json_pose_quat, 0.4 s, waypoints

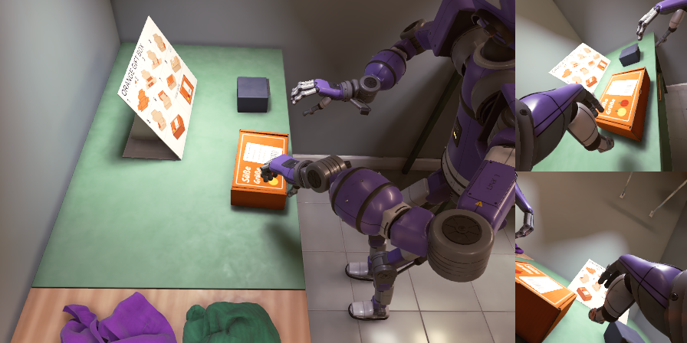R 452 -174 954, 74 18 -64, 64 11 76, 52, tips 15 13 124, 21 80 126, 4 80 125, -13 81 121. L 502 151 958, 10 -10 -99, -69 71 -14, 52, tips 15 -13 124, 21 -81 126, 4 -80 126, -13 -81 122. Base. Camera 566 798 1773, 0 -64 -77, -100 -8 6
{"right": {"position": [0.452, -0.174, 0.954], "rotation": [0.253, 0.577, 0.699, 0.338], "gripper": 0.052, "thumb": [0.015, 0.013, 0.124], "index": [0.021, 0.080, 0.126], "middle": [0.004, 0.080, 0.125], "ring": [-0.013, 0.081, 0.121]}, "left": {"position": [0.502, 0.151, 0.958], "rotation": [0.028, -0.375, 0.925, -0.064], "gripper": 0.052, "thumb": [0.015, -0.013, 0.124], "index": [0.021, -0.081, 0.126], "middle": [0.004, -0.080, 0.126], "ring": [-0.013, -0.081, 0.122]}, "base": [0.000, 0.000, 0.000]}

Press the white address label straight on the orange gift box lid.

{"right": {"position": [0.453, -0.175, 0.953], "rotation": [0.253, 0.577, 0.699, 0.337]}, "left": {"position": [0.502, 0.154, 0.958], "rotation": [0.027, -0.379, 0.923, -0.065], "thumb": [0.015, -0.012, 0.124], "ring": [-0.013, -0.080, 0.122]}}
